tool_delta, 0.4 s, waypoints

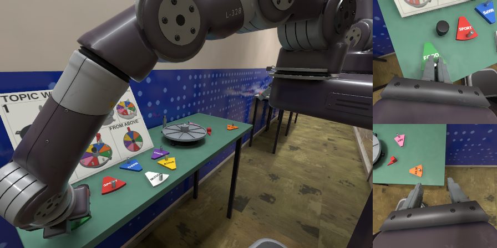R 439 174 1032, -55 78 28, 45 0 89, 62. L -246 331 313, -24 78 57, 93 0 38, 10. Base. Camera 361, 1 32 95, 100 -3 0

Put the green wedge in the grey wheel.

R501499500 L546523474506495493490 B500500500
